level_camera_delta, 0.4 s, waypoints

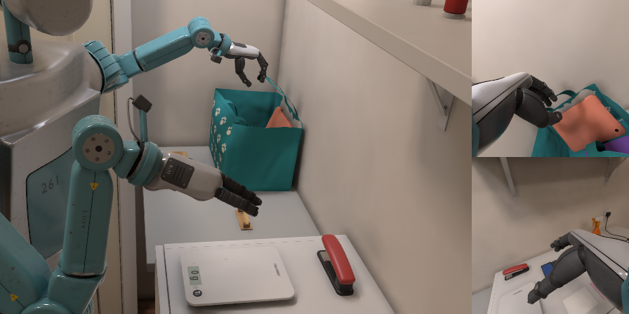R 7 433 737, 44 65 62, 84 -4 -55, 96, tips 15 -12 123, 21 106 124, 4 106 125. L 87 495 1515, 33 93 18, -87 37 -33, 23, tips 16 -28 124, 24 -66 126, 6 -66 125. Base. Camera 1530, 3 44 90, 100 -7 0

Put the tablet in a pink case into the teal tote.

R500500500t500500500 L444480449495494501499t500500500m500501500 B500500500
